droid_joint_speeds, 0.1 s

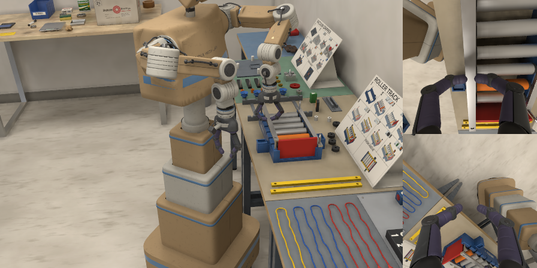R joints 118 48 -124 119 -70 10 -12, 342 -328 185, 0 0 -100, -98 18 0, 27, tips 0 -22 146, 0 21 147. L joints 99 0 -116 100 -64 5 43, 324 77 104, -2 2 -100, 83 56 -1, 11, tips 0 16 130, 0 -12 130. Torso joints 574. Base. Camera 949 -1432 995, -47 73 -50, 86 51 -5

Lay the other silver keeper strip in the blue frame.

[0.00, 0.00, 0.00, 0.00, 0.00, 0.00, 0.00, 0.78, 0.000, 0.000, 0.000, 0.000, 0.000, 0.000, 0.00, 0.04, 0.00, 0.07, 0.00, -0.03, 0.02, 1.00, 0.000, 0.000, 0.000, 0.000, 0.000, 0.000, 0.000, 0.000, 0.000, 0.00]
